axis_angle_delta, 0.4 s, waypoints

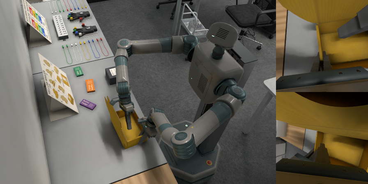R 600 46 124, 2 48 -88, 6 -87 -48, 0. L 551 106 24, 37 2 -93, 6 -100 1, 10. Base. Camera 916 844 1427, -27 -60 -75, -93 37 4

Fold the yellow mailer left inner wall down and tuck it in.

right position: -0.1 5.7 -3.3; rotation: -0.69 -0.71 -0.14 1.5
left position: 0.0 0.0 -0.3; rotation: -0.01 0.44 0.90 0.5; gripper: 0.8
base: 0.0 0.0 0.0
